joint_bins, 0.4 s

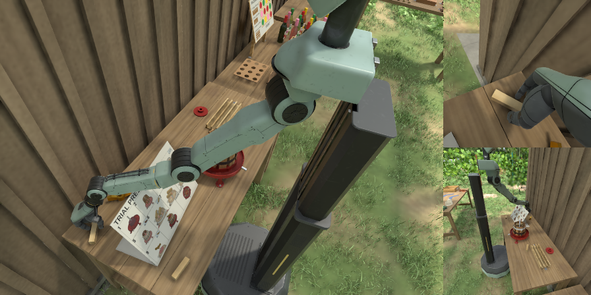R joints -23 39 35 3 -49 1, 688 300 31, -21 -2 -98, 91 37 -21, 21, tips 19 28 148, 20 85 150, 8 52 89, -13 48 80. Torso joints 785. Base. Camera 106 628 1158, 15 -64 -75, -94 -32 8

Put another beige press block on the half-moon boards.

128 128 128 128 128 128 28 128 133 128 128 123 129 128 128 128 128 128 128 128 128 128 128
